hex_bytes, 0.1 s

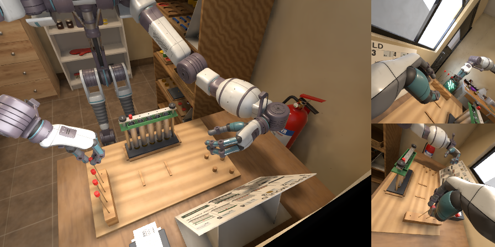R -301 569 391, 0 100 0, 99 0 15, 4, tips 22 46 153, 34 69 155, 9 70 154. L 113 532 461, -92 35 15, 21 13 97, 42, tips 22 -27 153, 30 -89 155, 6 -89 154. Base. Camera 807, 3 71 71, 100 -4 0

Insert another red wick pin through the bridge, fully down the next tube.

8007FD75F800800800FFF800800800800800800800800800800800800800800800A4E800800800800800800800800800800800800
